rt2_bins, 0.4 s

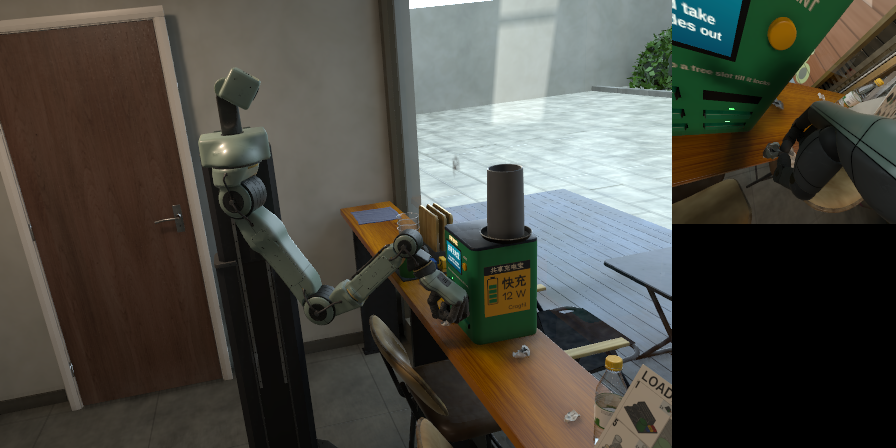R 362 517 99, -7 -8 -99, 66 75 -10, 0, tips 22 44 129, 26 62 131, 8 54 76, -13 52 68. Base. Camera 1700 18 881, -94 15 -31, 19 98 -11

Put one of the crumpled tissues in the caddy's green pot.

0 75 126 132 132 128 169 255 128 128 128 128 128 128 128 128 128 128 128 128 128 128 128
